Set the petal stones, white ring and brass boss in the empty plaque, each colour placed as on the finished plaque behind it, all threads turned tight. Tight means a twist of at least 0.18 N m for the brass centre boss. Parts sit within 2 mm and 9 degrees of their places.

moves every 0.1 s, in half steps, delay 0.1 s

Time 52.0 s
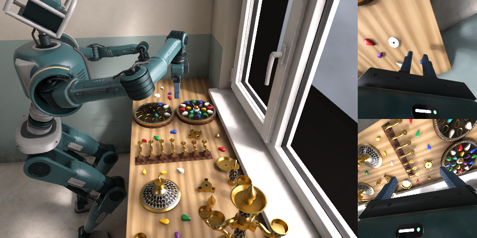C535 R503633489500600500502500600110e475589420 L451685612500600500418500557026e377640615

R500534500e501538502 L500534500e500538500
R500522500e499528502 L500520500e502530501
L500506500
hold
hold
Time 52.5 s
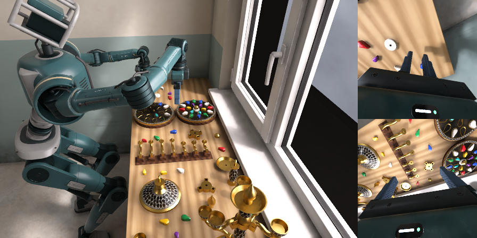C535 R503637489500600500502500600110e475595420 L451690613500600500418500557026e377647616

hold
hold
L507496504500496500508
L517492508500490500500
L530494512500472500500
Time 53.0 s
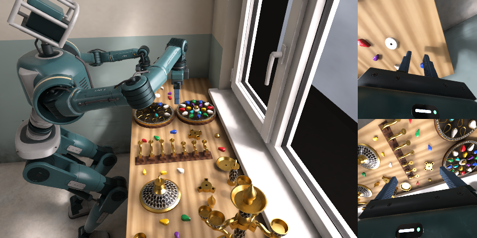C535 R503638489500600500502500600110e475595420 L453689613500600500416500554034e379646615

L540498516500454500500
L547498520500440500500
L552500523500430500500
L554502522500428500500
L552504523500428500500
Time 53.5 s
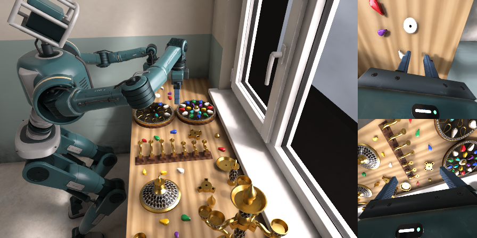C535 R503638489500600500502500600110e475595420 L466689619499600500400499499034e393646610

L547514526500430500500
L537524529500436500500
L520530526502456499500
L504530520502480499500
L498524513
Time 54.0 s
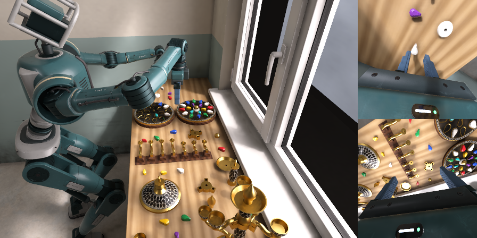C535 R503638489500600500502500600110e475595420 L474695625499600500412499453034e402645605

L498514507
L499506502500500500500
hold
hold
hold
L506506498
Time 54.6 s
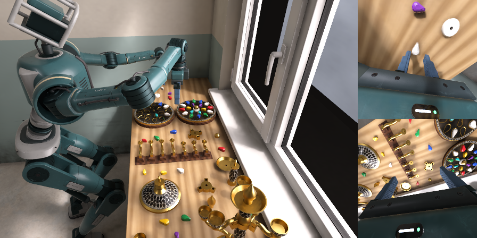C535 R503638489500600500502500600110e475595420 L473697626499600500412499453034e402645605

L510512499499500498500
L508512500
L504510499
L502512499
L500516500
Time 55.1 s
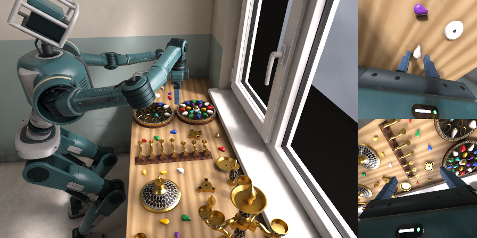C535 R503638489500600500502500600110e475595420 L475700626500600499412500453034e404646603

L500514500
L500508500
hold
hold
L500500500500498500477
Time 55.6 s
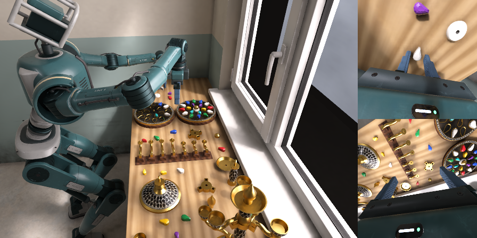C535 R503638489500600500502500600110e475595420 L475702626500600499412500453034e404647603

hold
hold
hold
hold
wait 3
L500488500
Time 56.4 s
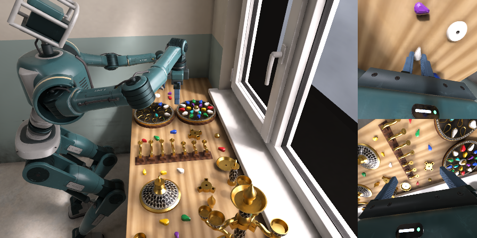C535 R503638489500600500502500600110e475595420 L475702626500600499412500452019e404647603

L500476500
L499456496500502500500e495494505
L496444485500506500500
L487446456500518500500
L481456424500530500500
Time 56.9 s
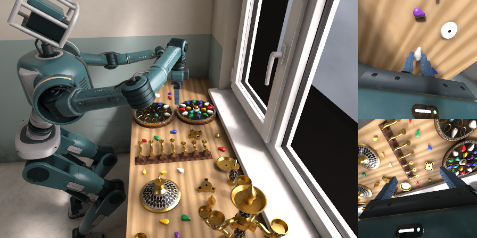C535 R503638489500600500502500600110e475595420 L474692623500600500410500455019e401646605

L474476401501542502500
L472492385501554502500
L471500382500558500500e480504510
L469502378499558502500e489488512
L470502380499558502500e501490504
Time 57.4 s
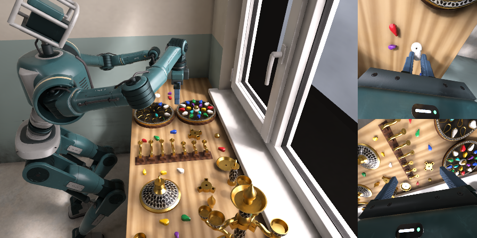C535 R503638489500600500502500600110e475595420 L467687595500600501400500500019e395647608

L471504382498558501500e510494497
L469502378498560501500e519492493
L471500382498558501500e530488487
L470502380499558502500e538496479
L471502382500556500500e544494473
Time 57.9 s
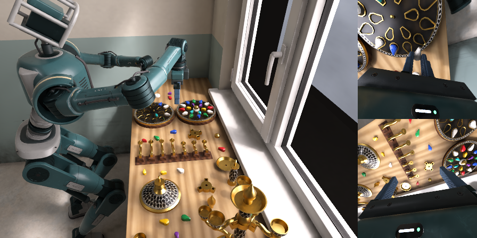C535 R503638489500600500502500600110e475595420 L459687562500600501415500552019e401646605

L473500389500550500500e549488469
L477500403498538501500
L482506422499524502500
L487510439500512500500
L494514464
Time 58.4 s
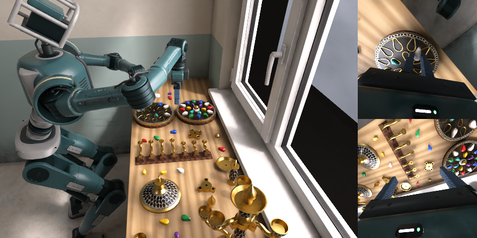C535 R503638489500600500502500600110e475595420 L452688536499600501439499579019e412646596

L499516484
L503512497
hold
hold
hold
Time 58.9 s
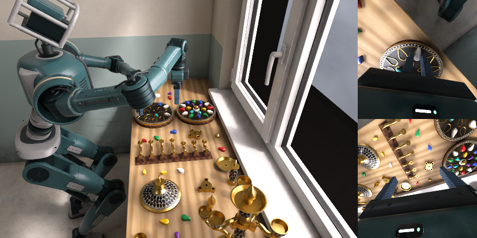C535 R503638489500600500502500600110e475595420 L452691533500600501439500580019e412647595

hold
L507504502
L512506505501500502500
L509508504
L505508503
L505512505
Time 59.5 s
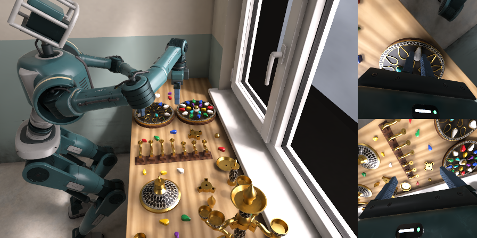C535 R503638489500600500502500600110e475595420 L454693533499600501439499580019e413647594

L507516509
L504514505
L501510502
L500506500
hold
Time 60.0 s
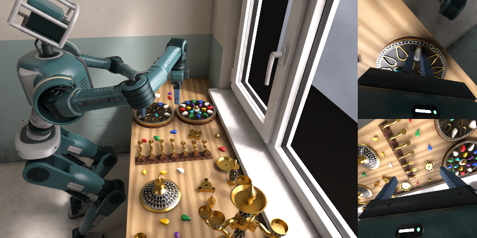C535 R503638489500600500502500600110e475595420 L455696534499600501439499580019e412648595

L500502500
hold
hold
L500502500500500500510
L500502500500500500507
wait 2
L500494500
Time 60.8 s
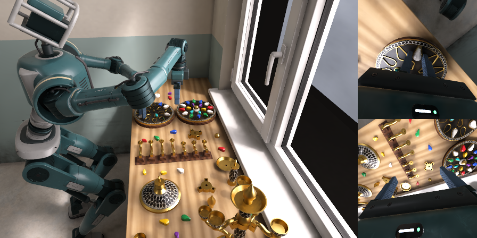C535 R503638489500600500502500600110e475595420 L455696534499600501439499580026e412648595

L501484502
L510474512500498500508
L521468529500496500500
L533470551500480500500
L547482570500456500500
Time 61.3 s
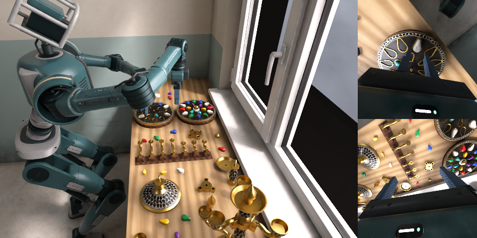C535 R503638489500600500502500600110e475595420 L459689541499600501434499575034e412644597

L553494578500438500500
L556500582500430500500
L556500580500428500500
L554500580502424499500
L554500580501424498500
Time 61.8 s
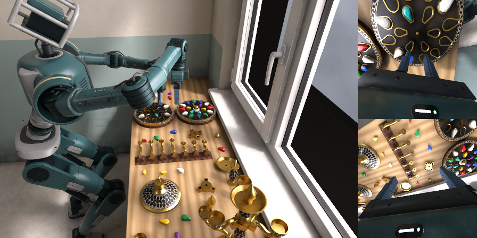C535 R503638489500600500502500600110e475595420 L474689563498600500402498519034e410642600

L555500578501428498500
L556500580499426498500
L554500580500426500500
L547508576502434499500
L537520571502446499500
